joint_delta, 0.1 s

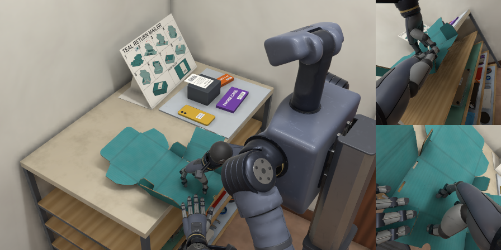R joints 8 1 -54 115 -18 -99 47, 360 44 842, -11 0 -99, 99 3 -11, 69, tips 15 11 125, 24 89 125, 7 101 123, -10 40 66, -21 39 60. L joints -46 17 6 122 86 -45 -85, 262 153 797, 31 -38 -87, -56 67 -49, 28, tips 55 -104 74, 26 -141 100, 5 -153 102, -18 -145 98, -40 -123 85. Torso joints 741. Base. Camera -254 873 1980, 48 -61 -64, -78 -62 0

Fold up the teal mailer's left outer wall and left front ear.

R498500505485510503499479t500509500i500487500m499485502r500500500l500500500 L504502500501496500508501t501500500i500499498m500500500r499498497l500499500 B500500500
